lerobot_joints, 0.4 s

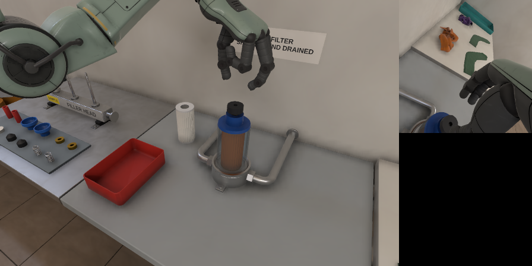R joints 34 22 98 -38 -108 64, 465 -399 293, 0 0 -100, -41 -91 0, 52, tips 20 20 149, 31 92 150, 8 91 150, -13 48 80. Torso joints 839. Camera -37 -446 504, 78 22 -59, 26 -97 -2
{"j1.pos": 33.7, "j2.pos": 21.6, "j3.pos": 97.6, "j4.pos": -38.5, "j5.pos": -107.5, "j6.pos": 64.4, "grip.pos": 45, "thumb_x.pos": 19.5, "thumb_y.pos": 20.4, "thumb_z.pos": 148.8, "index_x.pos": 30.7, "index_y.pos": 92.0, "index_z.pos": 150.1, "middle_x.pos": 8.1, "middle_y.pos": 91.4, "middle_z.pos": 149.9, "ring_x.pos": -13.2, "ring_y.pos": 48.0, "ring_z.pos": 79.8, "t1.pos": 838.9}

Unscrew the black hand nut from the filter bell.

{"j1.pos": 34.2, "j2.pos": 22.4, "j3.pos": 96.3, "j4.pos": -38.9, "j5.pos": -108.3, "j6.pos": 66.1, "grip.pos": 46, "thumb_x.pos": 19.8, "thumb_y.pos": 20.6, "thumb_z.pos": 148.8, "index_x.pos": 30.7, "index_y.pos": 92.1, "index_z.pos": 150.1, "middle_x.pos": 8.1, "middle_y.pos": 91.7, "middle_z.pos": 149.9, "ring_x.pos": -13.4, "ring_y.pos": 47.8, "ring_z.pos": 80.0, "t1.pos": 838.9}
